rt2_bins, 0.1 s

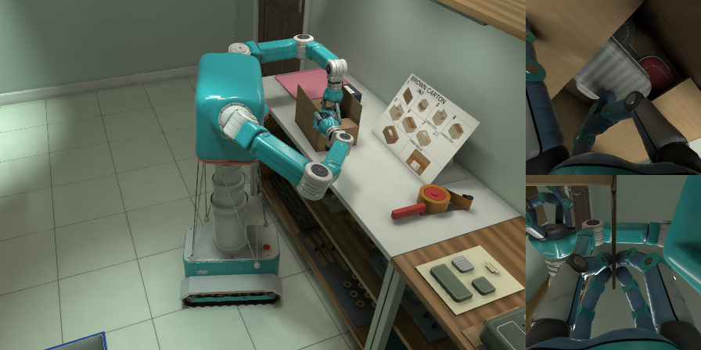R 368 -33 172, -25 97 0, -69 -17 71, 9, tips 0 -10 124, 12 0 123, 0 12 123, -12 0 123. L 449 112 96, 0 0 -100, 97 25 0, 0, tips 0 -20 90, 91 0 113, 0 -6 118, -89 0 114. Base. Camera 20 -1609 1112, 6 79 -61, 100 -6 2

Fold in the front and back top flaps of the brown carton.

0 128 128 128 128 128 128 242 128 128 128 128 128 128 128 128 128 129 128 128 128 128 128 128 128 128 255 128 128 128 128 128 128 128 128 128 128 128 128 128 128 128
